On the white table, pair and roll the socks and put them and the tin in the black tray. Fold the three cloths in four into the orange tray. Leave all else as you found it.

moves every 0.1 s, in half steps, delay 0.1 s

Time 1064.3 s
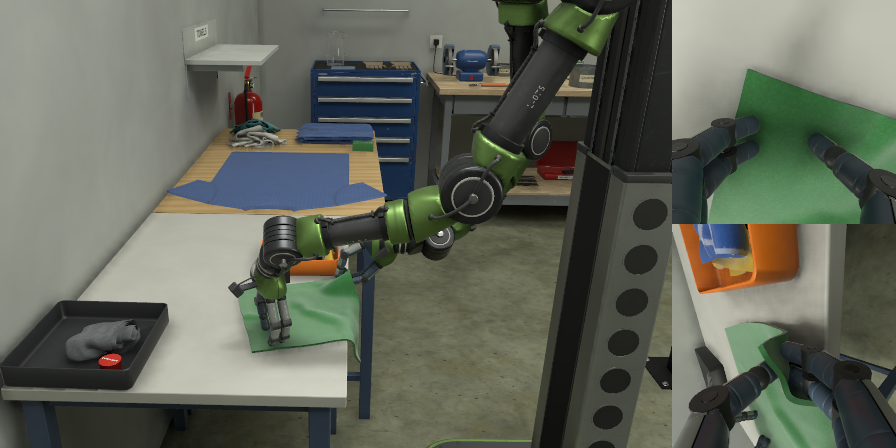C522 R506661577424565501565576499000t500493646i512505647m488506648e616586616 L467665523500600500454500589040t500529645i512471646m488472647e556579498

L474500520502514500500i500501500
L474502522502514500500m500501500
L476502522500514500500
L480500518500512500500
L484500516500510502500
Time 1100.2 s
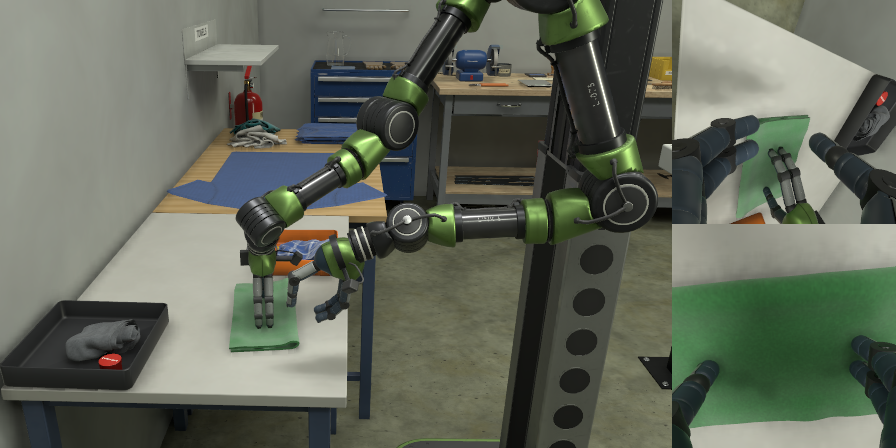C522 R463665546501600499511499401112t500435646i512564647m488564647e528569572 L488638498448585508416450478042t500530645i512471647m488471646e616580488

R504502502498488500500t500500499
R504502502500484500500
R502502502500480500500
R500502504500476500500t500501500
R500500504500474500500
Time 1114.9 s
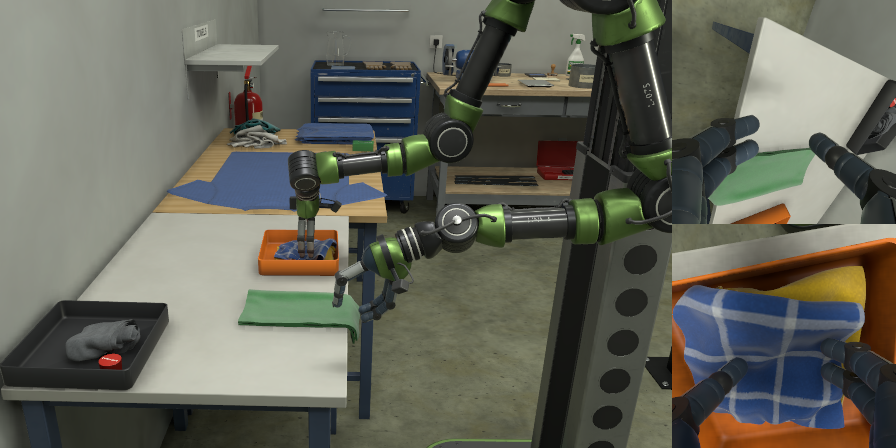C522 R485659615500600500492500400062t500460646i512539646m488539646e567584602 L509638498448585508416450478042t500530645i512471647m488471646e637580488

R520504500
R520504500
R520502500
R520502500
R520502498
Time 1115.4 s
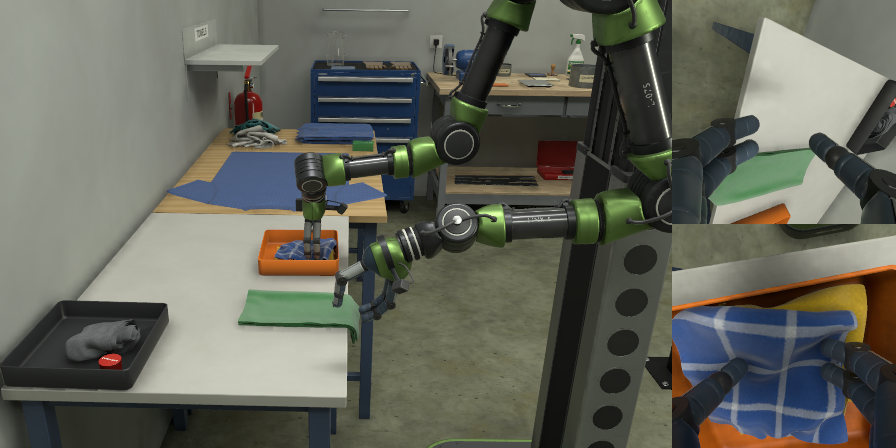C522 R489660615500600500492500400062t500460646i512539646m488539646e571585602 L509638498448585508416450478042t500530645i512471647m488471646e637580488

R520504498
R520504498
R518502500
R518502500
R516502500
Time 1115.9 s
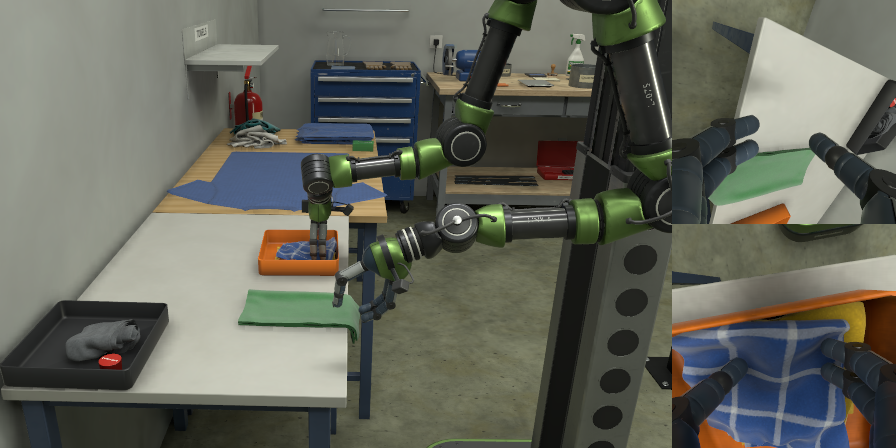C522 R493661615500600500492500400062t500460646i512539646m488539646e575586602 L509638498448585508416450478042t500530645i512471647m488471646e637580488

hold
R506500500
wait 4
R502500500
R502502500
hold
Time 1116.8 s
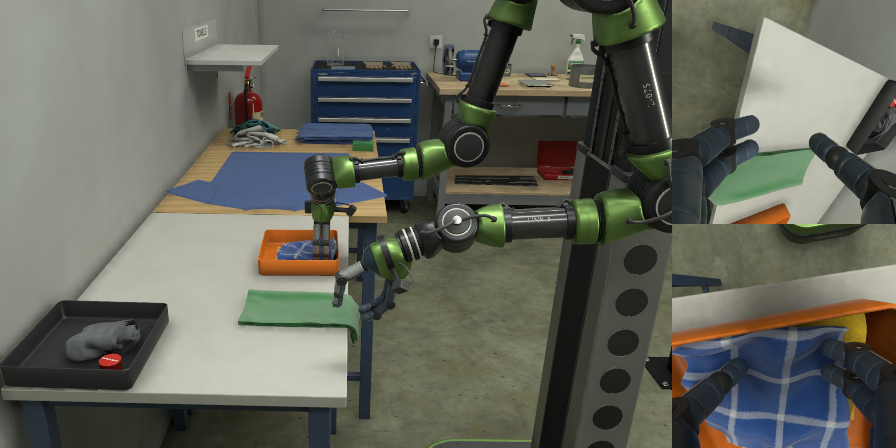C522 R494661615500600500492500400062t500460646i512539646m488539646e576586602 L509638498448585508416450478042t500530645i512471647m488471646e637580488

R502504500
R502502500
R502500500
hold
Rt500499499
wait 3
Rt500500501
hold
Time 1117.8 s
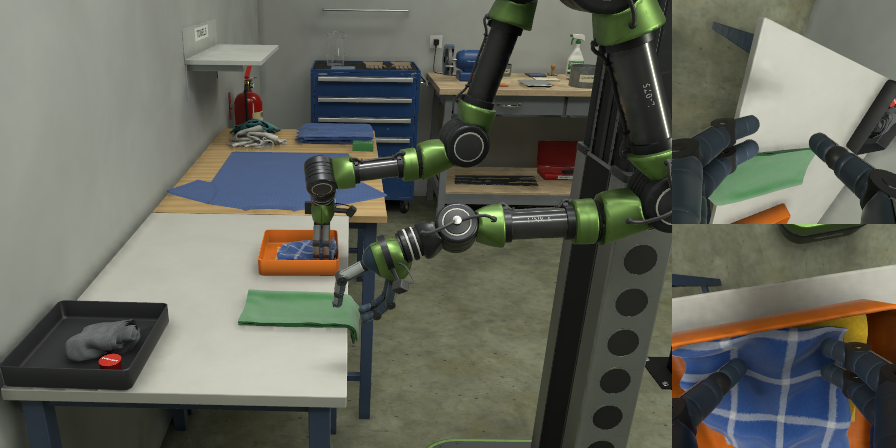C522 R494662615500600500492500400063t500459645i512539646m488539646e576586602 L509638498448585508416450478042t500530645i512471647m488471646e637580488

R502496500t500501501
R502490500
R504482500500502500500
R504472500
R504462500
R506458498500498502500
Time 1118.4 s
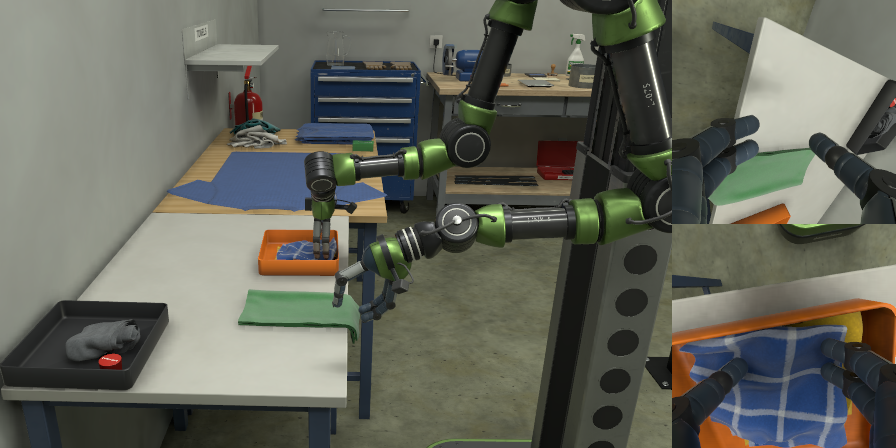C522 R494659615500600500491500400062t500460646i512539646m488539646e577586602 L509638498448585508416450478042t500530645i512471647m488471646e637580488

R506456496500494504500
R510456490500488506500
R512456484502482508500
R516458480502476512500
R516458476502472514500
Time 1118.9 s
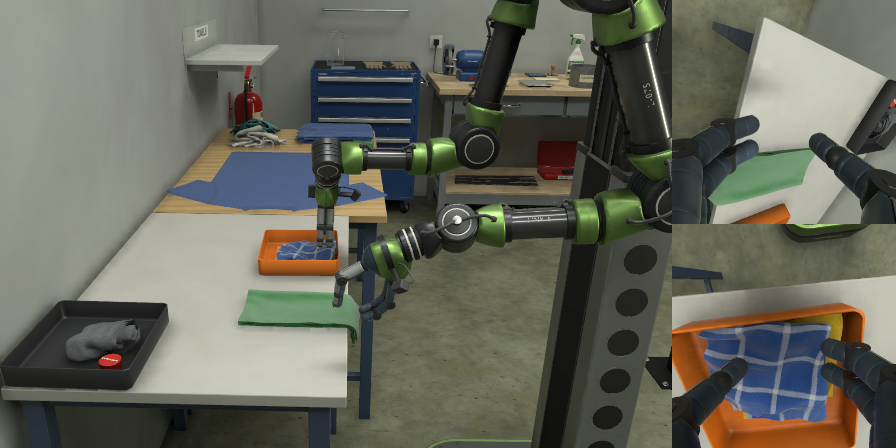C522 R495650613496600500499500400062t500460646i512539646m488539646e582588602 L509638498448585508416450478042t500530645i512471647m488471646e637580488

R516460476502468514500
R516460476504468514500
R516464476504470514500
R514466478502474512500
R512474482500480510500
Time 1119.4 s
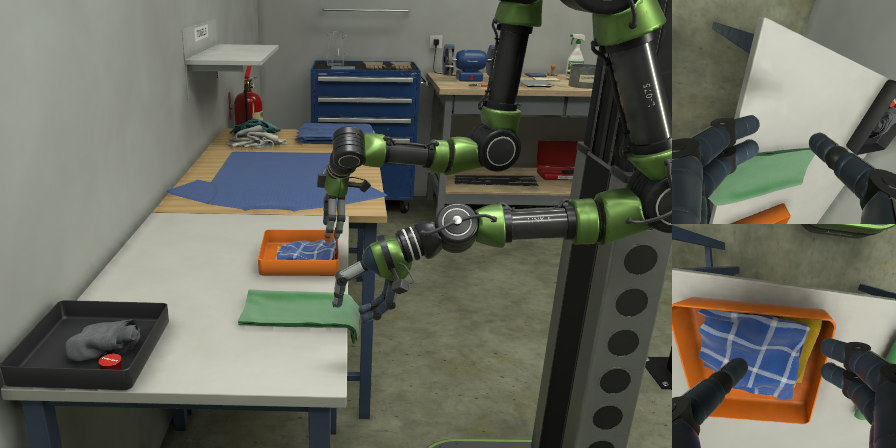C522 R498641607485599501522504403062t500460646i512539646m488539646e596589603 L509638498448585508416450478042t500530645i512471647m488471646e637580488

R508482490500486506500
hold
R502496498
hold
hold
R504500498500498502500 Lt500508500i500491500m500491500
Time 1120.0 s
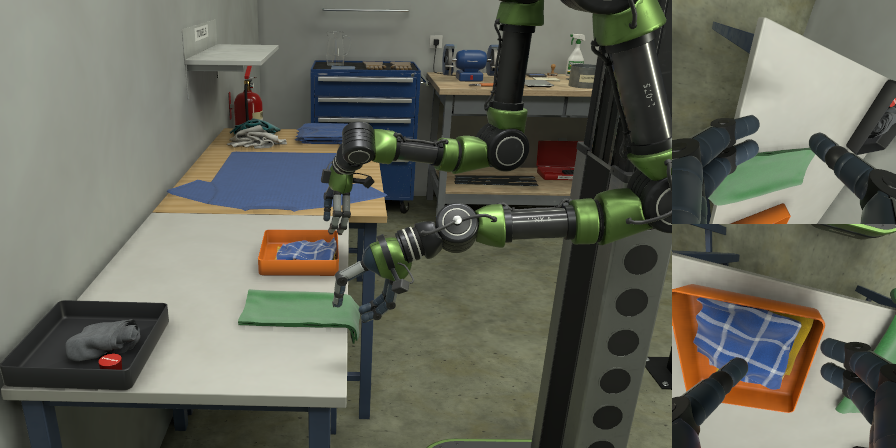C522 R499639606483598500528505404062t500460646i512539646m488539646e599589603 L509638498448585508416450478042t500530645i512471647m488471646e637580488

R506500496502496504500 L504500504500500502500t500510500i500490500m500490500
R512500488502490508500 L508504508500500504500
R518502480504484512500 L514506514500502506500
R526502474506476516500 L518510518498502508500
R529504467508472520500 L520510522498504510500
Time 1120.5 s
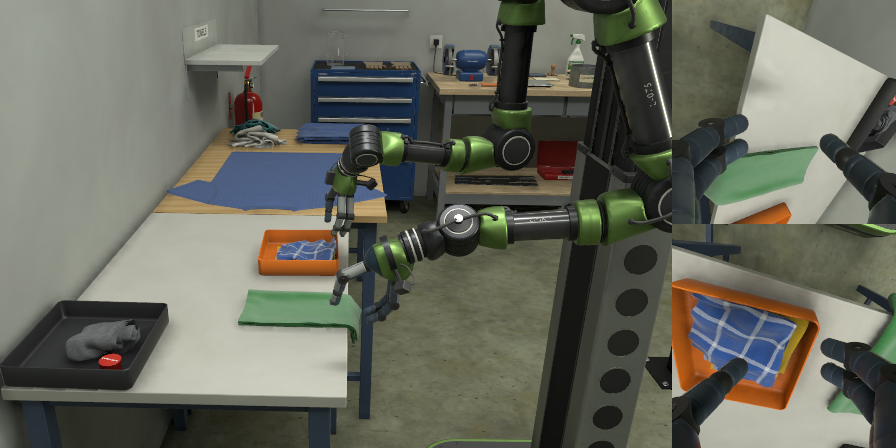C522 R501639604478598500534508406062t500460646i512539646m488539646e603589604 L510638500446584508417449479061t500540645i512462647m488462646e637579487

R531504463508468524500 L522512524500504510500
R531506463506468524500 L524512526500504510500
R531506463506468524500 L522514526500504510500
R531506463506468524500 L522512528500504512500
R531506463508466524500 L522514526500504512500
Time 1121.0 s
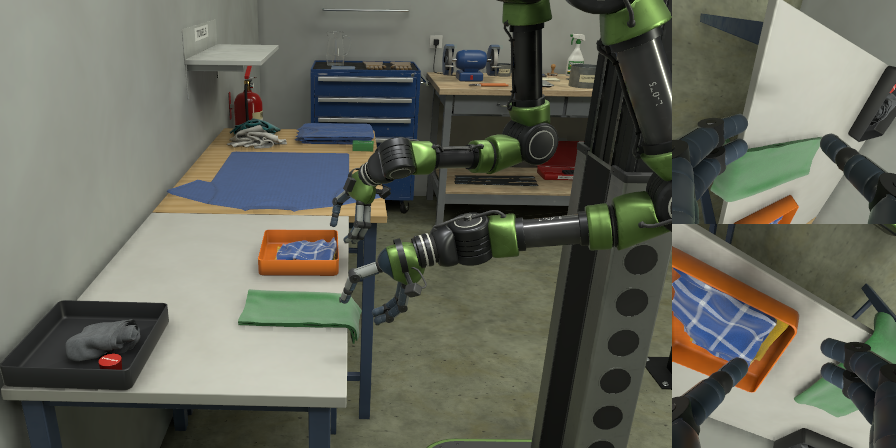C522 R507640595461592499554522419062t500460646i512539646m488539646e619586611 L515641505440579509421442482061t500540645i512461646m488461646e639577479

R531506463508466526500 L522512528500504512500
R531510461508468524500 L520514528500504512500
R533514461508468524500 L521514530500504512500
R535520461510470524500 L521520534500504512500
R537526461512472524500 L523524536500506512500
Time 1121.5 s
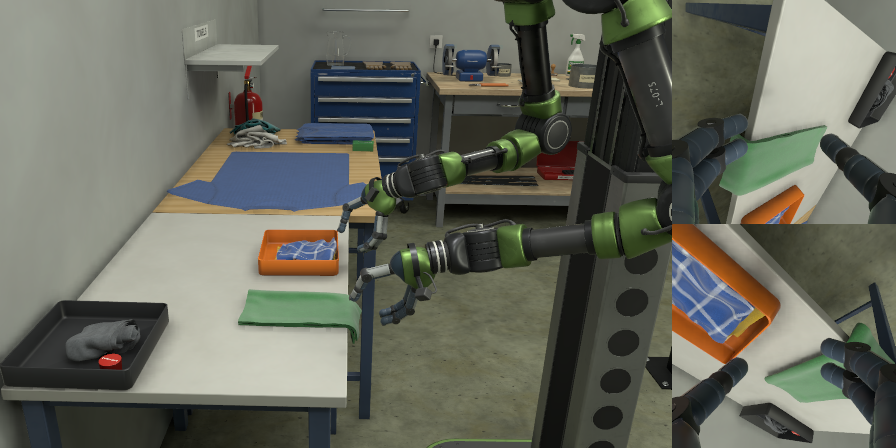C522 R513642588447585495565536433062t500460646i512539646m488539646e627583618 L519644511434574511425436484061t500540645i512461646m488461646e638577472

R537530461514472524500 L523528538500506512500
R535532459516472524500 L523528538500506512500
R537534459516472524500 L523530540500506512500
R535534459516472524500 L523530540500506512500
R537534461516474524500 L523530538500506512500
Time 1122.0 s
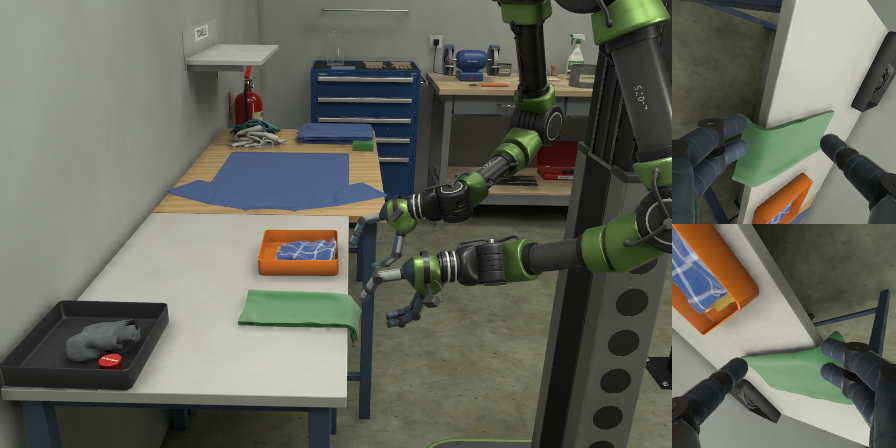C522 R521649579433574492569557454062t500460646i512539646m488539646e625581631 L524650520427567514431429487061t500540645i512461646m488461646e626579461

R535532461516474524500 L523530538500506512500
R535532461514474524500 L523530538500506510500
R533534461514474522500 L521532540500506510500
R527538464514476520500 L519534536498506510500
R521542466516478516500 L515538534498506508500
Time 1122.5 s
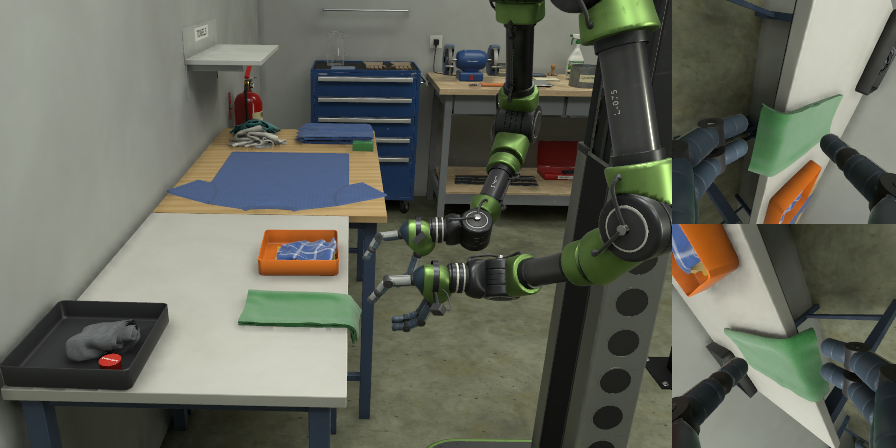C522 R528656570424563486564572475062t500460646i512539646m488539646e614582635 L528657528423561517437423490061t500540645i512461646m488461646e613582461

R513546468516480514500 L511542530496508508500
R509550470516482510500 L507546530494508506500
R505550470514484510500 L505548530492508506500
R504550472514486508500 L504546528492508506500
R504546474512488508500 L504542524494508504500
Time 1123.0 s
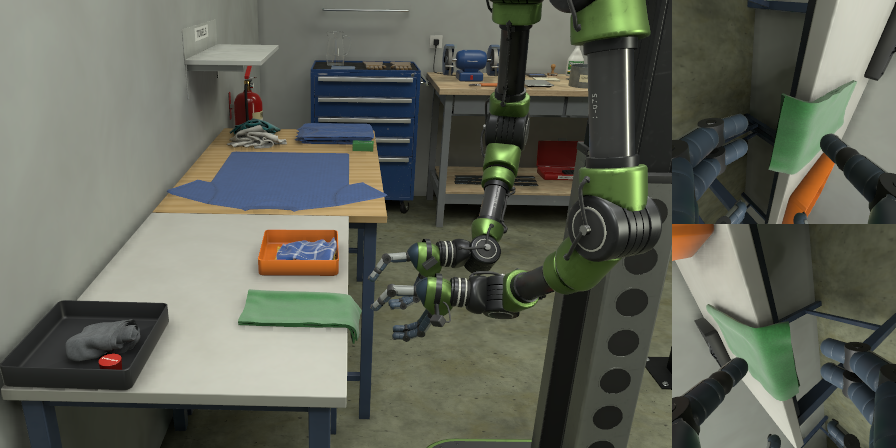C522 R530665564420558483560579490062t500460646i512539646m488539646e609585629 L530666534420557519441419496061t500540645i512461646m488461646e606585468

R504540478512490506500 L504536520494508504500
R504528484508492504500 L504526514
R502516490 L502516510
hold
hold
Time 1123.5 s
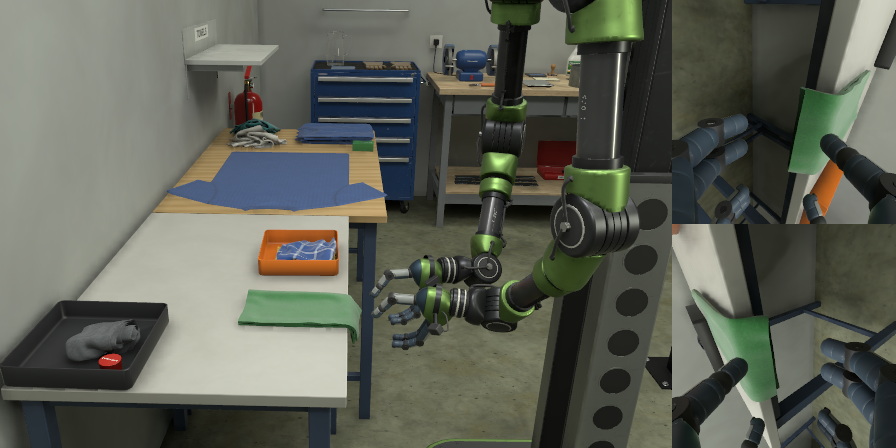C522 R531672560419556482557582499062t500460646i512539646m488539646e604587620 L530672537420556520443418501061t500540645i512461646m488461646e602587476

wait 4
L500500500
hold
hold
Rt500491500i500508500m500508500 Lt500508500i500492500m500491500
R500500500i500509500m500509500 L500500500t500509500i500491500
Li500492500m500492500
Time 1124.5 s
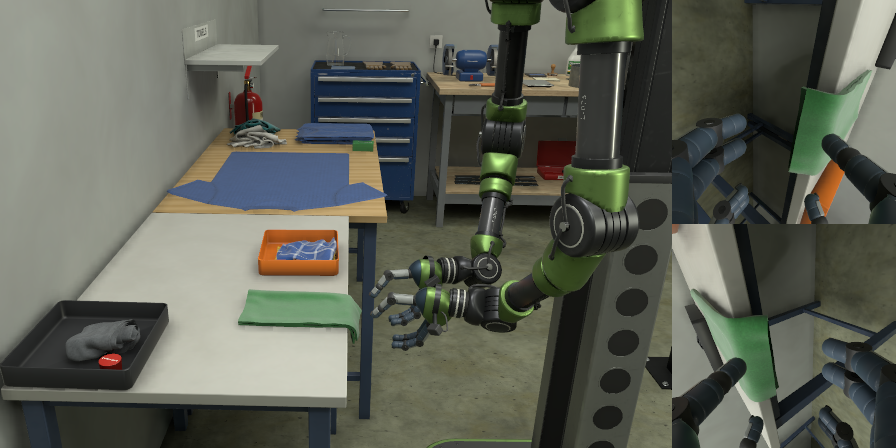C522 R531672560419556482557582499073t500454646i512544647m488544647e604587620 L530672537420556520443418501072t500545646i512456647m488456647e602587476

hold
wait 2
R498500500 L498500500
R494500500 L494498500
R490498500502500502500 L490498500
R486498500 L486498500
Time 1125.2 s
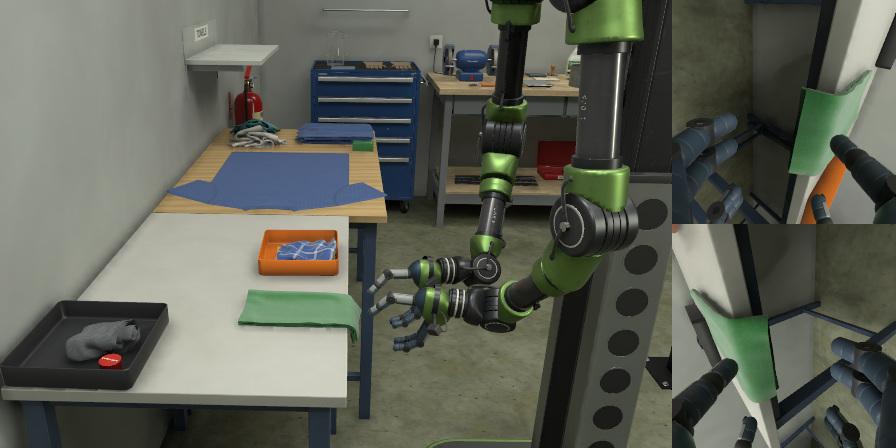C522 R530672560419556482557582499079t500451646i512548646m488547646e604587620 L529672537420556520443418501079t500549645i512452647m488452647e603587476

R484498500 L484498500
R482498500 L482498500
R480498502 L480498500
R474498500 L476498500
R468498501 L470498501
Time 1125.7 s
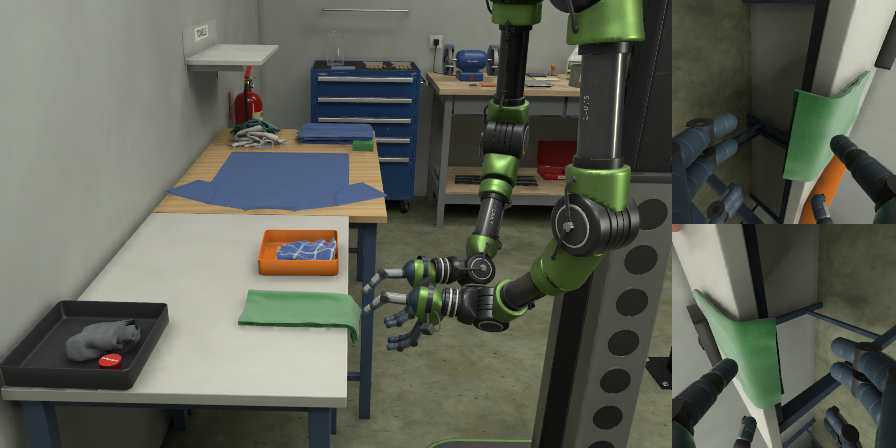C522 R526672561419556482557582499079t500451646i512548646m488547646e606588617 L525672538420556520443418501079t500549645i512452647m488452647e604587478

R462500501 L462500501
R458498501 L458500501
R456500501 L454498501
R454500501 L454498501
R454500501 L454498501
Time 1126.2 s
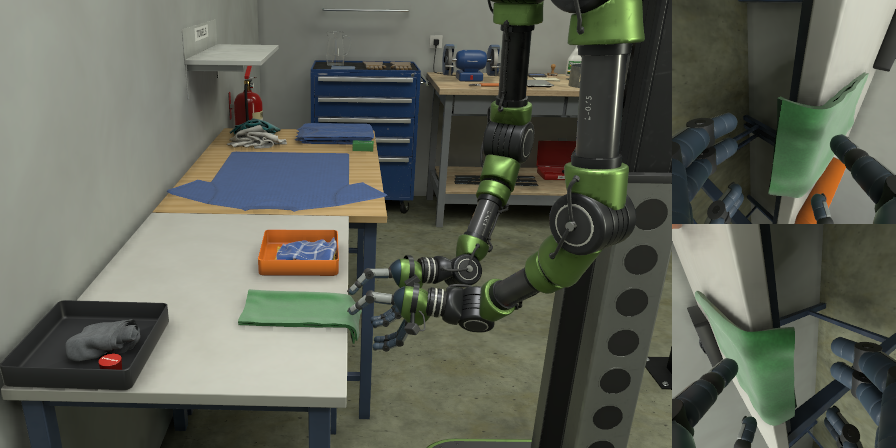C522 R517672561419556482557582499079t500451646i512548646m488547646e605588612 L517672538420556520442418501079t500549645i512452647m488452647e604588483

R456498501 L458500501
R462498503 L462498501
R470498501 L472500500
R482498500 L482498500
L492500500
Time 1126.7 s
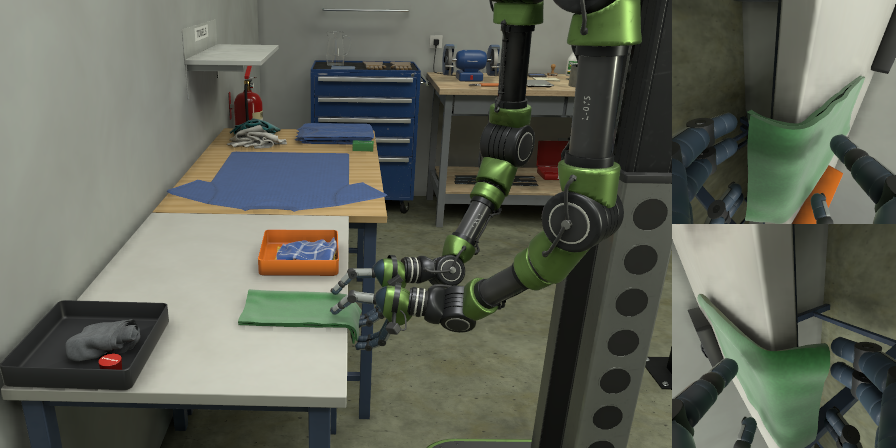C522 R509672561419556482557582500079t500451646i512548646m488547646e604589609 L509672538420556520443418501079t500549645i512452647m488452647e602589487

R498498500
hold
L500498500
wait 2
R500500500
R498500500 L498498500
R496500500 L496498500
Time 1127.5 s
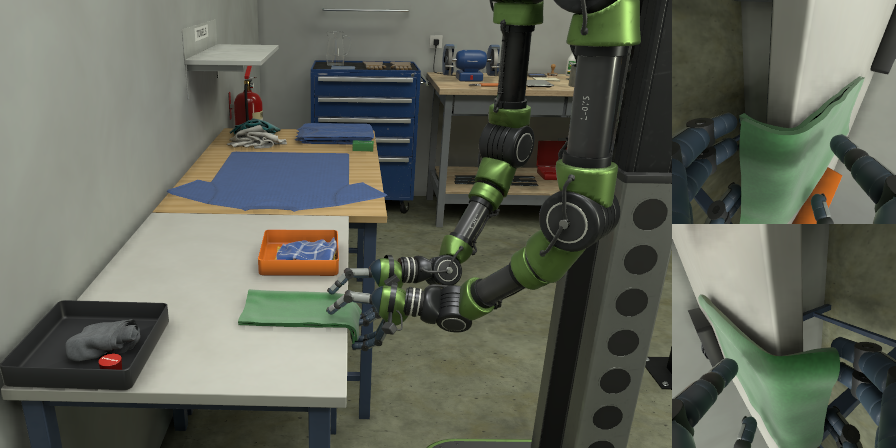C522 R508672561419556482557582499079t500451646i512548646m488547646e603589608 L507672538420556520443418501079t500549645i512452647m488452647e602589488

R492500500 L492498500
R490498500500498498500 L490498500
R488498500 L488498500498500502500
R488498500 L488500500
R488500500 L488500500
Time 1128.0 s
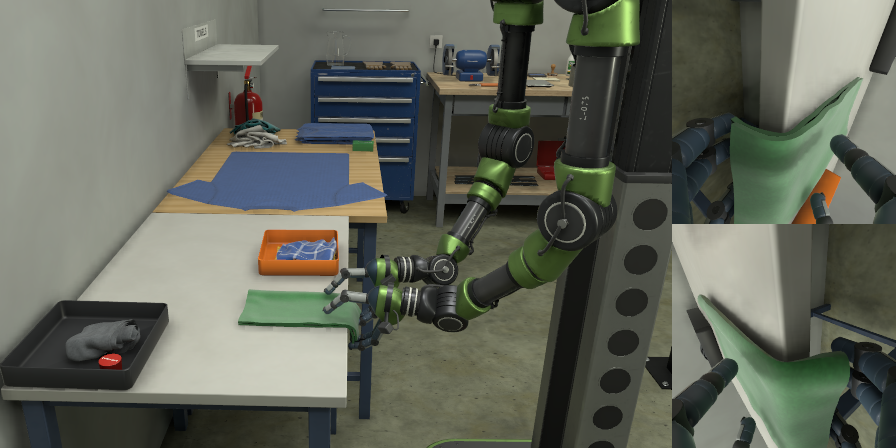C522 R506672561420557482558582500079t500451646i512548646m488547646e603589607 L505672538420556520443418501079t500549645i512452647m488452647e601589489

R488500500 L488500500
R492500500 L492498500
L494498500
hold
R500498500
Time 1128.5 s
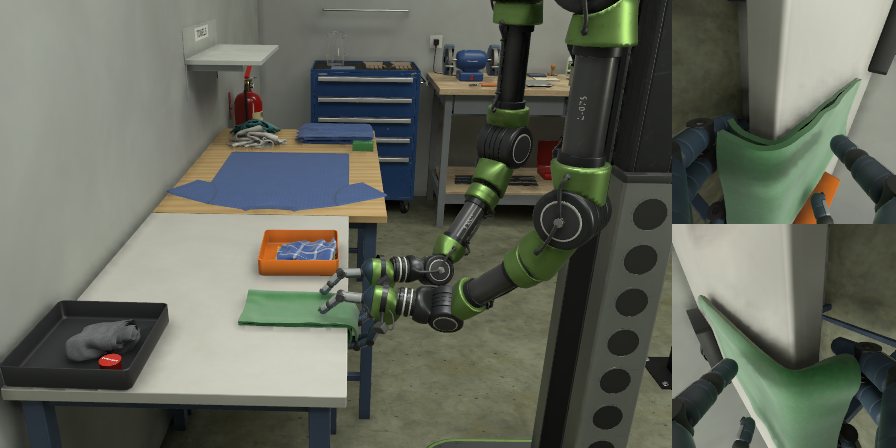C522 R503672561420557482558582500079t500451646i512548646m488547646e602589606 L503672538419556520443418501079t500549645i512452647m488452647e600589490

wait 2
R502498500 L504498500
R504498500 L504496500
R506494500498502500500 L508494500
R508492502 L510492500502502498500
R510490502 L512492500
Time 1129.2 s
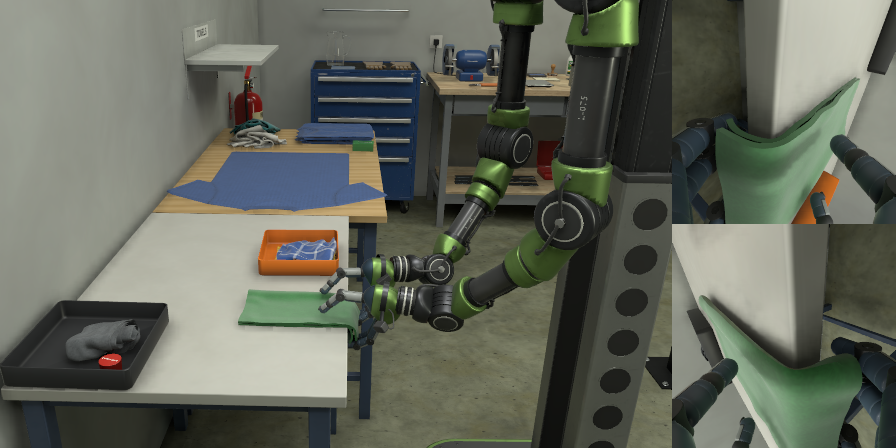C522 R504671561420557482558582499079t500451646i512548646m488548646e602589606 L503671538419556520443418501079t500549645i512452647m488452647e600589490

R512488502 L512490500
R514488500 L514488500
R514486498 L514486500
R514486500 L516486498
R514486500 L514486500
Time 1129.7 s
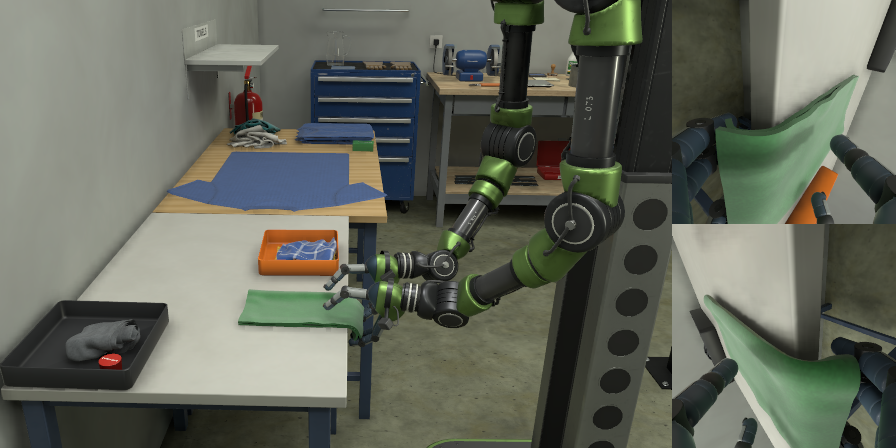C522 R506669561420557482558582499079t500451646i512548646m488548646e605588609 L506669538420557521442418501079t500549645i512452647m488452647e603588487

R512486500 L512486500
R512484500 L510484500
R510484500 L510484500
R508482500 L508482500
R506480500 L506482500
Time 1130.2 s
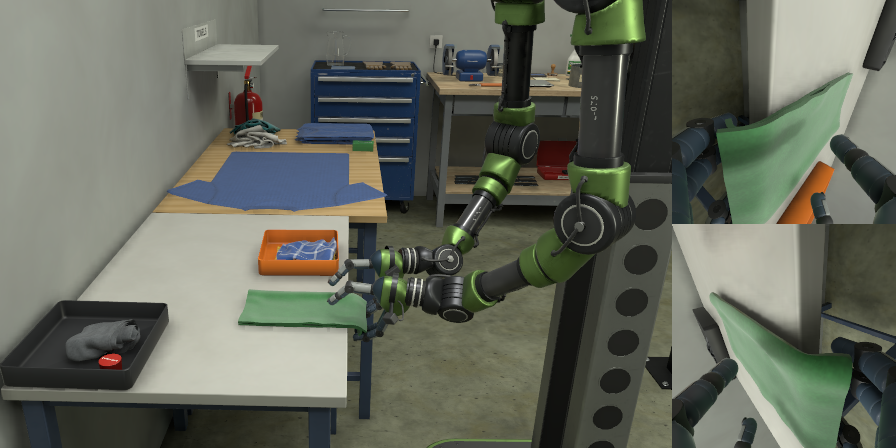C522 R508666561420557482558582499079t500451646i512548646m488548646e608588612 L508666538420557521442418501079t500549645i512452647m488452647e606588483

R504480500 L504480500
R502480500 L502480500
R500482500 L500482500
R500486500 L500486500
R500490500 L500490500
